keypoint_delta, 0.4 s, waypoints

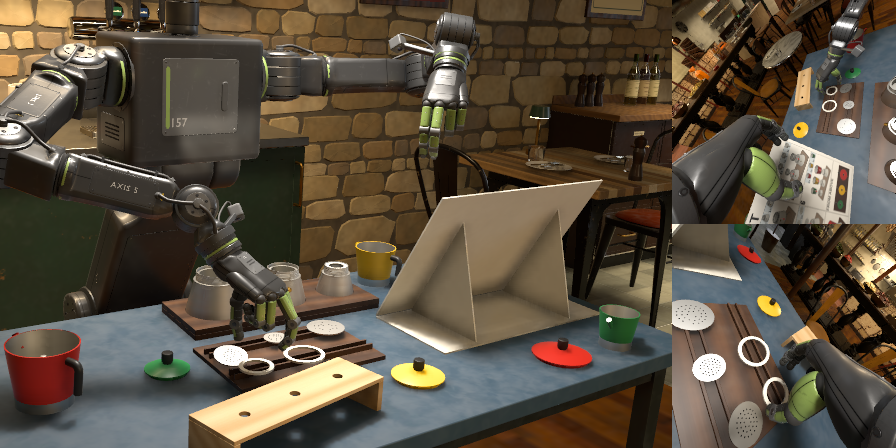R -85 504 1200, 3 100 -1, 94 -3 -34, 62, tips 15 8 125, 23 85 126, 7 85 125, -10 40 66, -21 39 60. L 182 235 1458, -1 100 1, 20 -1 98, 63, tips 15 -7 125, 24 -86 125, 7 -86 125, -10 -40 66, -22 -39 60. Base. Camera 567, 2 26 97, 100 -6 0

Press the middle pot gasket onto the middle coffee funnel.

R495516485497500503504499494t500500500i500500500m500500500r500500500l500500500 L500500500500500501500500501t500500500i500499500m500500500r500500500l501500499 B500500500
